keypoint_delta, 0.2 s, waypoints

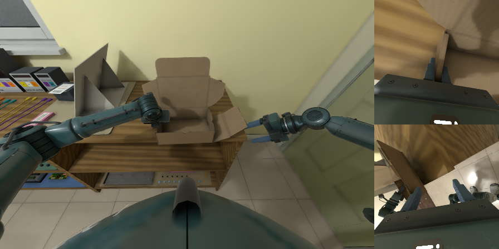R 275 414 356, -65 70 29, 64 72 -28, 77. L -131 430 439, -2 86 50, 100 0 4, 9. Base. Head 0 45. Camera 1262, 0 71 71, 100 0 0

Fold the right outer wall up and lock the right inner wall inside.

R472477507498497504503503500 L501510499491500499509500501 B500500500
